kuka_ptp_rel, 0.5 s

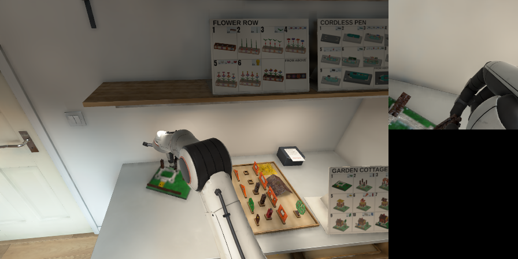R joints -20 46 76 -57 44 66, 807 188 96, 2 -1 -100, 91 -42 2, 2, tips 24 49 154, 26 81 157, 9 64 89, -14 61 80, -31 60 72. Torso joints 536. Base. Camera 32 150 823, 84 -7 -54, -9 -100 0

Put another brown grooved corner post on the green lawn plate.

PTP_REL {A1 -0.02, A2 0.36, A3 0.25, A4 -0.46, A5 -0.48, A6 0.88}
GRIP(0.0)
